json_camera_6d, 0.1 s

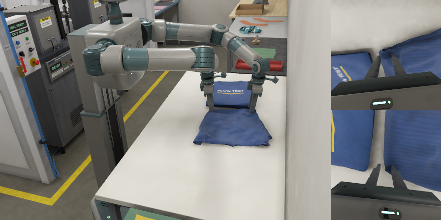R 260 -12 1678, 19 81 55, -16 58 -80, 40. L 472 -9 1641, -2 81 59, -15 58 -80, 40. Base. Camera 1687, -7 -87 -49
{"right": {"position": [0.260, -0.012, 1.678], "rotation": [0.969, -0.066, -0.238, -0.157, 0.579, -0.800], "gripper": 0.040}, "left": {"position": [0.472, -0.009, 1.641], "rotation": [0.988, 0.105, -0.114, -0.154, 0.580, -0.800], "gripper": 0.040}, "base": [0.000, 0.000, 0.000]}

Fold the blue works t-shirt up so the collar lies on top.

{"right": {"position": [0.258, -0.034, 1.665], "rotation": [0.970, -0.065, -0.235, -0.159, 0.563, -0.811], "gripper": 0.040}, "left": {"position": [0.471, -0.031, 1.627], "rotation": [0.987, 0.109, -0.114, -0.156, 0.564, -0.811], "gripper": 0.040}, "base": [0.000, 0.000, -0.001]}
